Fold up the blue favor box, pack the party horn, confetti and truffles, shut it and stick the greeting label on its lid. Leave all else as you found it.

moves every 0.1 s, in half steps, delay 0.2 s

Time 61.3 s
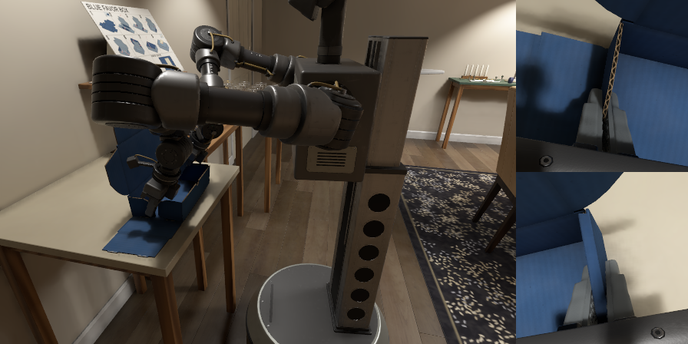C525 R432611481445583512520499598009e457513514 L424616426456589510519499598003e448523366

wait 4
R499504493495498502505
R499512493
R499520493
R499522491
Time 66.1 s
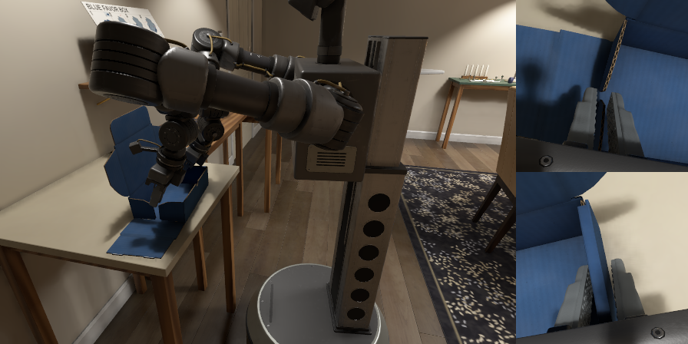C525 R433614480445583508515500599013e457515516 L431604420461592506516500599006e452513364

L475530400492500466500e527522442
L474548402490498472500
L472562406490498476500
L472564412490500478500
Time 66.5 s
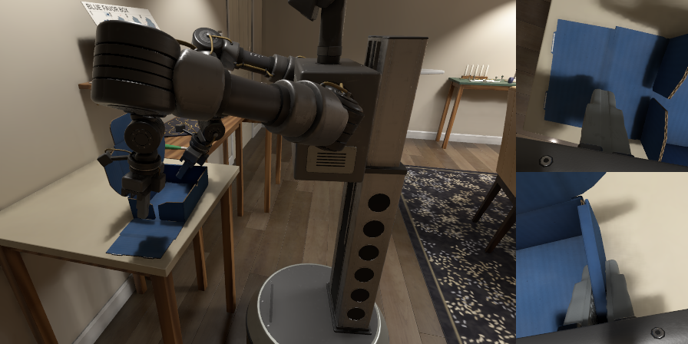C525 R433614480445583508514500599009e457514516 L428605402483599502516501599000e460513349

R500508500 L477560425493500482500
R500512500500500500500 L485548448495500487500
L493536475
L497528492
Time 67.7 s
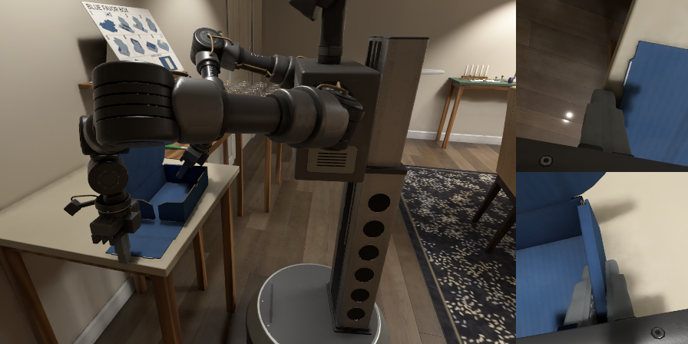C525 R433614480444583508515500599009e457515516 L423621383499600495516505599000e458524346

L501508518
L501506518502500501500
L500502515504500500500
L499492513513500499500
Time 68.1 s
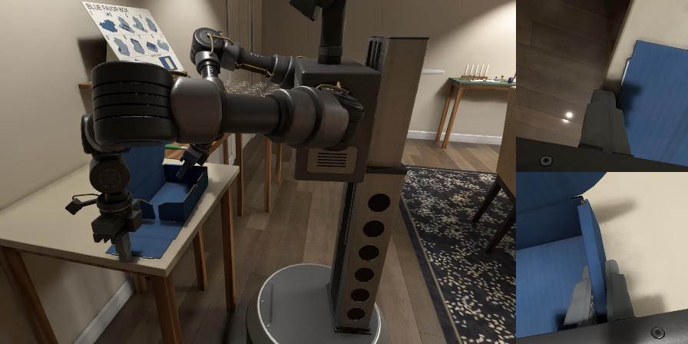C525 R433614480444583508515500599009e457515516 L423621384499600494515506599000e458524347

L501482509523500497500
L502476512533500494500
L502476516537500494500e535504454
L500478520539500495500
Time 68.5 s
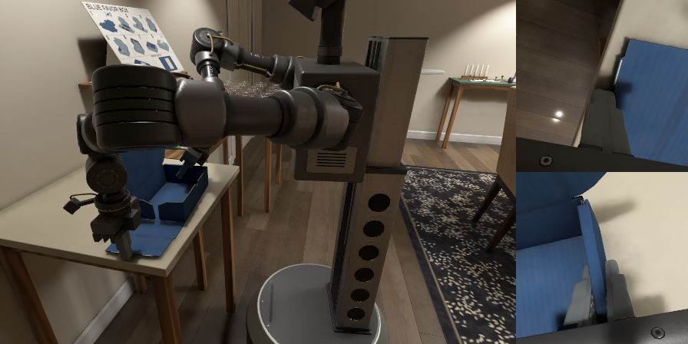C525 R433614480444583508515500599009e457515516 L423619386500600504514496599000e460524344

L500478526541500496500
L502480531542502494500
L503482540539502495500
L505482554532502496500
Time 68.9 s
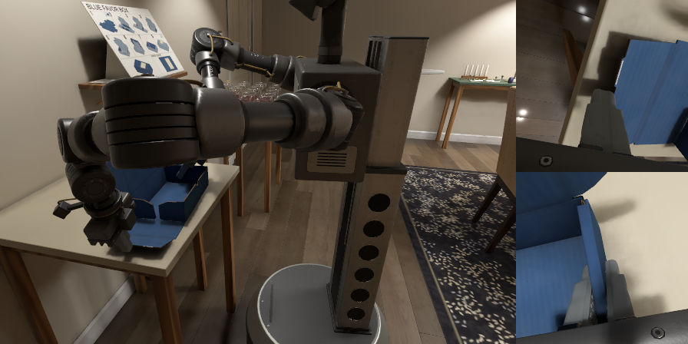C525 R433614480444583508515500599009e457515516 L423614388504595529513470595000e467526334

R498512495 L508482568526500496500
L509482567517500496500
L508490560
L506506548
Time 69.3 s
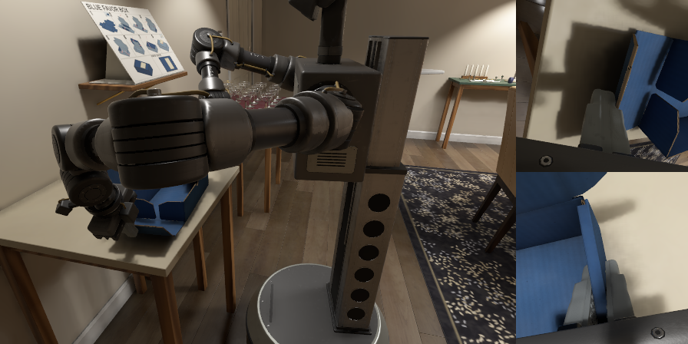C525 R433614480444583509515500599009e457515516 L425610398507588547512452587000e470529331

L503522534497502501500
L501532509488500502500
L499536493481500503500
L497536488472500504500
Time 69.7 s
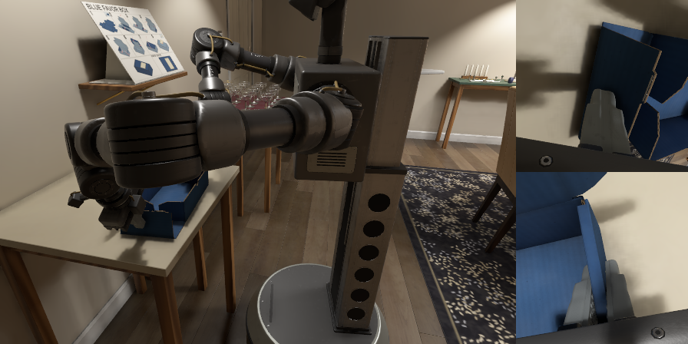C525 R433614480444583509515500599009e457515515 L426612405507588548513452587000e467531333

L497532488465500505500e467476547
L497528488461500505500e462474555
L498526490461500505500e462476560
L498520495468500504500e466482555
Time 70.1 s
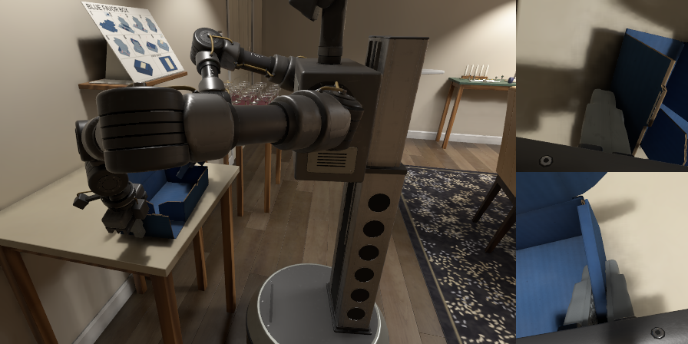C525 R433614480444583509515500599009e457515516 L425618403504595530514470594000e463529339

L497512501477500503500e474486546
L498494504486500503500e484490528
L498484504
L500476506
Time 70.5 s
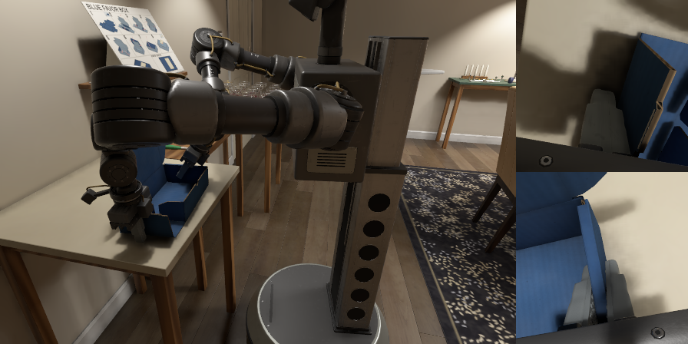C525 R433614480444583509515500599009e457515515 L425620402501599511514489598000e456525349

L501474509
L501470513502500505500
L499470517503500512500
L500472520510498522500
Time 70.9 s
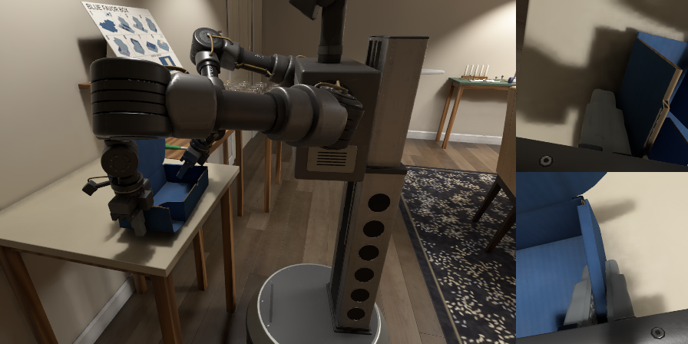C525 R433614480444583508515500599009e457515515 L426616404501600509514491599000e456523350

L501476522514496528500
L502480527522494531500
L503482529526496526510
L503484529532496518500
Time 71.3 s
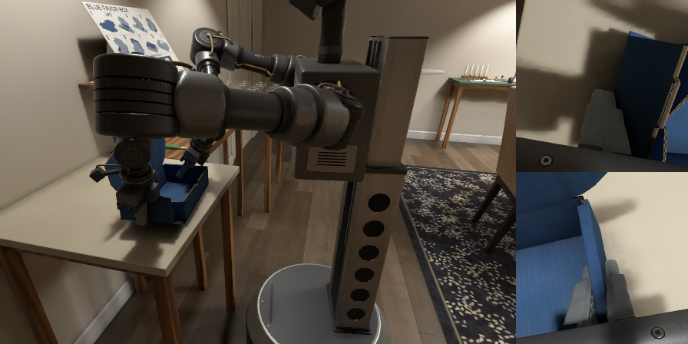C525 R433614480444583508514500599009e457515515 L426610407485598515514487598000e459521345

L503486523535496510525e544528442
L502490520538498503500e546536441
L502484516539498501515e551534441
L500480515539498499500
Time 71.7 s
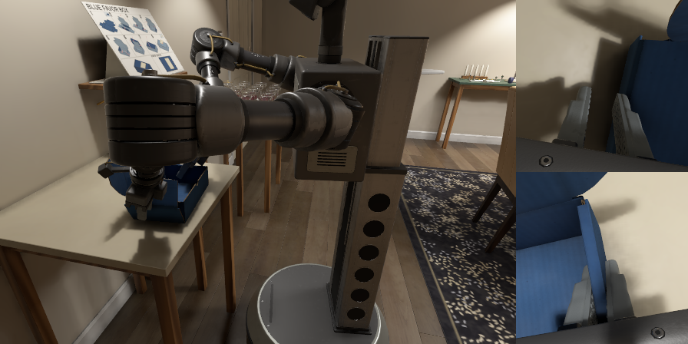C525 R433614480444583508514500599009e457515515 L427606412472590534513468594025e467525335

L502482520539498499500
L502486531535498499500
L504492543529498499500
L505498550519496501500
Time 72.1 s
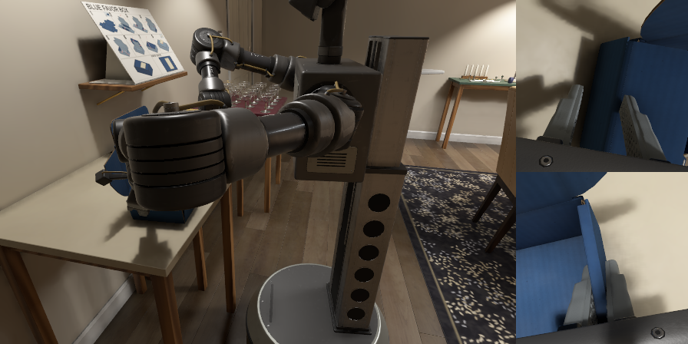C525 R433614480444583509515500599009e457515515 L427603416472578556512445583038e476532325

L506506548511494505503
L505508530505496504503
L503504514502500501503
L499502502500500500500
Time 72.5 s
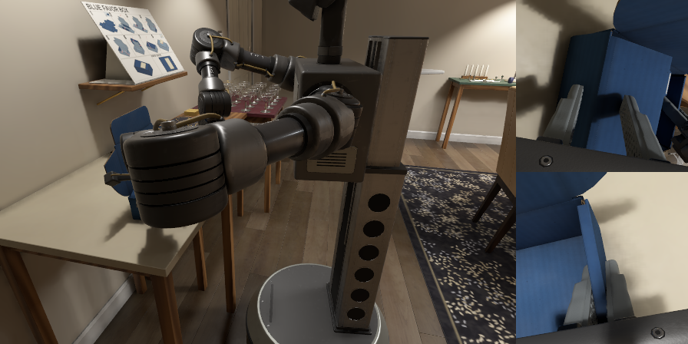C525 R433614480444583508515500599009e457515515 L428602425468570564511436576041e475537325

hold
hold
hold
hold
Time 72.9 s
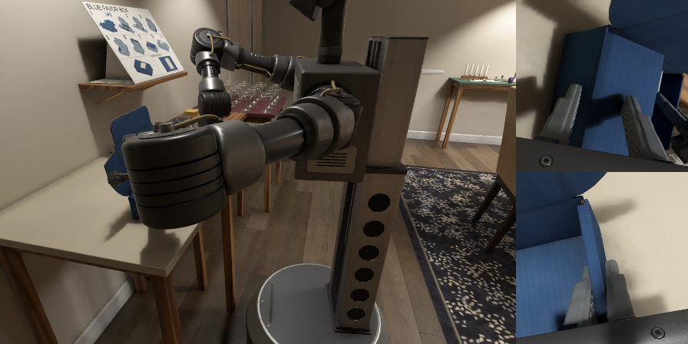C525 R433614480444583508515500599009e457515515 L429602425468570564511436576041e475537325

L494508504487498505500
L491512507474496511500
L489512511466496514500e446460557
L488514508464494513500e441454568
L487516505464494513500e443454574
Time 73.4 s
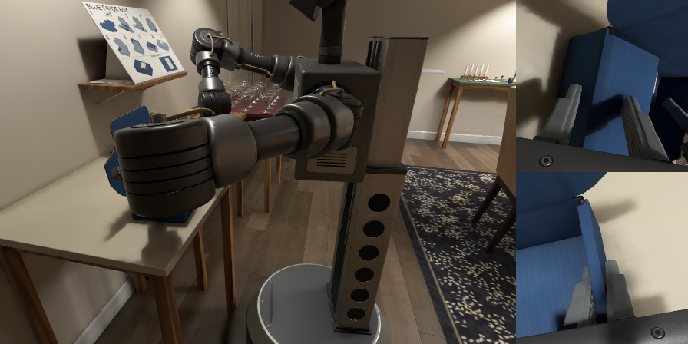C525 R433614480444583508515500599009e457515515 L428604426464575556513445582041e471536328

L488516503463496515500
L486516503463496515500
L488518503465496516500
L488524503466496514500
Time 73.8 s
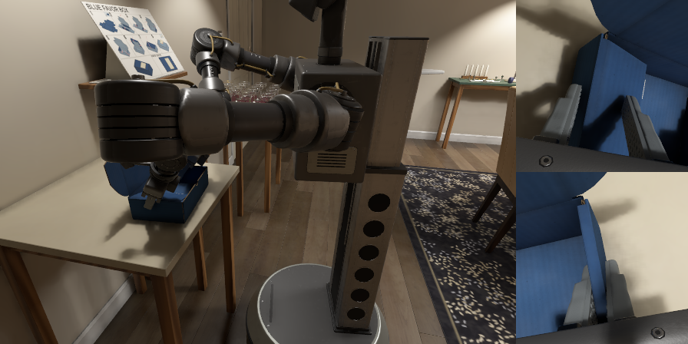C525 R433614480444583509515500599009e457515515 L426606427455582536515467593041e461527342

L488528502467498512497
L491532501470500509500
L494534500475500507495
L495534496483498504500
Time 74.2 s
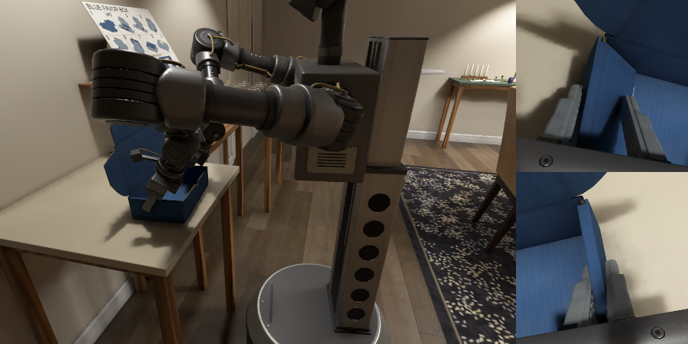C525 R433614480444583508515500599009e457515515 L424610428447583517515490598039e451521361

L498528495491498501479
L495520485
L497512481501502498490
L497512481499500497490
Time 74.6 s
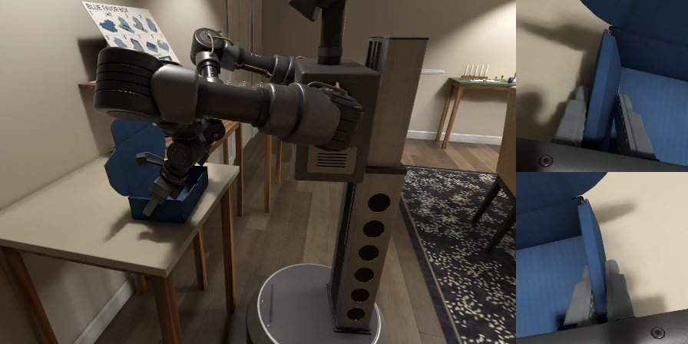C525 R433614480444583508515500599009e457515515 L424614427444582508514500599025e446522373

L498512484496500498490
L497508488494500498490
L497504488494500498490
L498498490494500498490
